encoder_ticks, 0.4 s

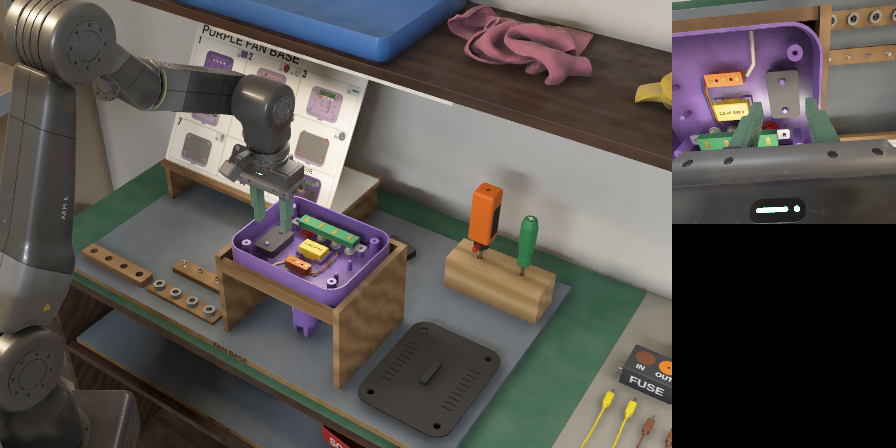R joints 35 34 84 0 62 0, 428 -336 1013, 0 0 -100, 57 83 0, 46. Torso joints 482. Camera -757 -458 1908, 79 1 -61, 1 -100 -1
2444,2431,3004,2047,2756,2044,46,482

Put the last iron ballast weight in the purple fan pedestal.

2444,2431,2999,2047,2762,2044,46,482
